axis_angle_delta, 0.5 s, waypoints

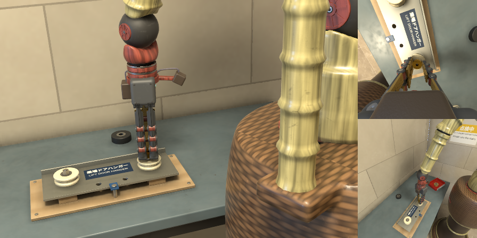R 475 57 81, 1 0 -100, 80 -61 1, 27. Camera -308 605 557, 71 -58 -39, -65 -76 -5

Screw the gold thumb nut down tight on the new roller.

position: -0.2 -0.1 0.0; rotation: 0.01 0.00 -1.00 65.4; gripper: 0.0
